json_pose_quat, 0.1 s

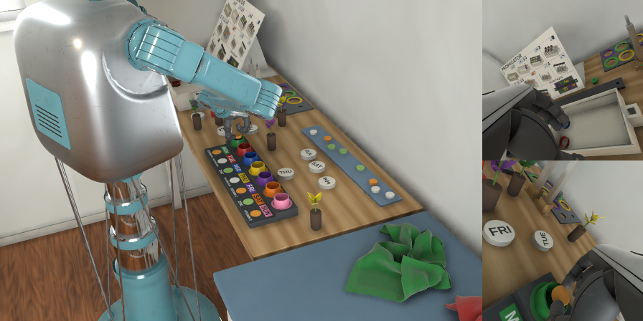R 418 -47 49, 0 0 -100, 100 -4 0, 10, tips 18 28 107, 18 63 108, 6 44 68. L 471 400 243, 0 0 -100, -100 -8 0, 47, tips 15 -16 125, 21 -78 126, 4 -78 126. Base. Camera -688 -1311 983, 56 64 -52, 72 -69 -8
{"right": {"position": [0.418, -0.047, 0.049], "rotation": [0.002, -0.722, -0.692, 0.000], "gripper": 0.010, "thumb": [0.018, 0.028, 0.107], "index": [0.018, 0.063, 0.108], "middle": [0.006, 0.044, 0.068]}, "left": {"position": [0.471, 0.400, 0.243], "rotation": [0.001, 0.736, -0.677, -0.001], "gripper": 0.047, "thumb": [0.015, -0.016, 0.125], "index": [0.021, -0.078, 0.126], "middle": [0.004, -0.078, 0.126]}, "base": [0.000, 0.000, 0.000]}

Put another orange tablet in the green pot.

{"right": {"position": [0.418, -0.047, 0.048], "gripper": 0.012, "thumb": [0.018, 0.027, 0.107], "index": [0.018, 0.065, 0.108], "middle": [0.006, 0.044, 0.069]}, "left": {"thumb": [0.015, -0.015, 0.125], "index": [0.021, -0.077, 0.126], "middle": [0.004, -0.078, 0.125]}}
